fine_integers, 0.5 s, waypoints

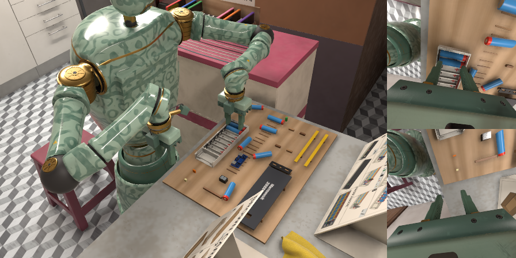R 377 -199 140, -1 0 -100, 100 -2 -1, 44. L 413 122 54, 0 0 -100, 100 -2 0, 44. Base. Camera 916 -653 851, -51 55 -66, 78 62 -8
37716,-19890,13965,-22457,-21923,70,4393,41265,12150,5370,22372,22006,3,4394,0,0,0

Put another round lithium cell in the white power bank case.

41574,-18206,14783,-25513,-18248,82,7793,40621,15245,10725,22370,22006,9,4394,1,-2,-2
